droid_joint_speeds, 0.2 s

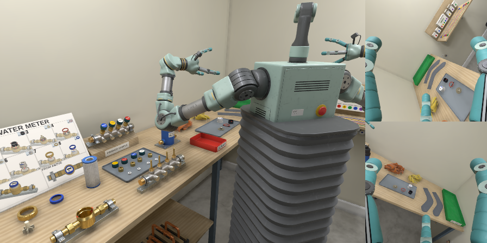R joints -3 62 75 119 -86 96 -127, 304 -420 543, 76 65 -7, 65 -76 -1, 142, tips 0 -82 147, 71 41 147, -71 41 147. L joints 39 44 11 118 -88 91 -159, 416 205 479, 24 -97 -7, -90 -20 -38, 142, tips 0 82 147, 71 -41 147, -71 -41 147. Torso joints 473. Base. Camera -705 642 575, 92 -24 -33, -25 -97 0

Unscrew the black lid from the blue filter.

[0.00, 0.00, -0.01, 0.00, 0.00, -0.01, 0.00, 0.00, 0.000, 0.000, 0.000, 0.000, 0.000, 0.000, 0.000, 0.000, 0.000, 0.14, 0.31, -0.19, -0.45, 0.07, 0.31, -0.23, 0.11, 0.000, -0.051, 0.000, -0.046, 0.028, 0.000, 0.046, 0.028, 0.000, 0.000, 0.000, 0.000, 0.00]
